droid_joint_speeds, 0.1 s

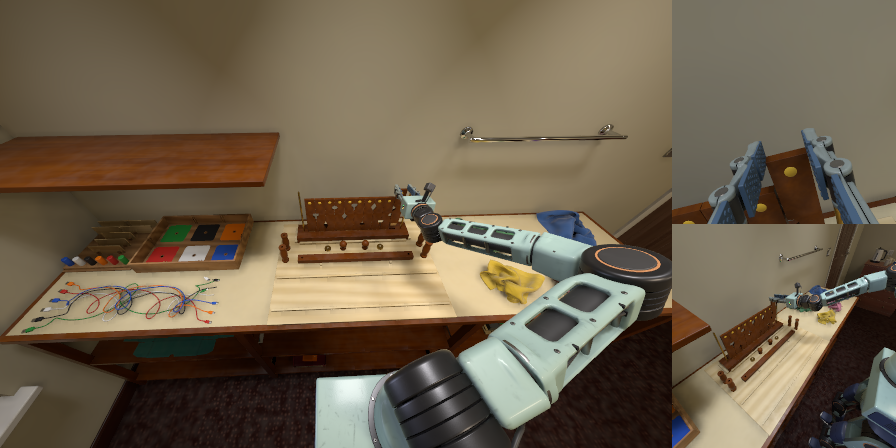R joints 72 80 66 111 -13 -37 117, 719 -170 284, 98 0 -21, 0 -100 0, 40. Torso joints 455. Base. Camera 1 132 814, 71 -3 -70, -4 -100 0

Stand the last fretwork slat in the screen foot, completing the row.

[0.00, 0.14, -0.04, -0.05, -0.13, -0.02, -0.01, 0.77, 0.000, 0.000, 0.000, 0.00]
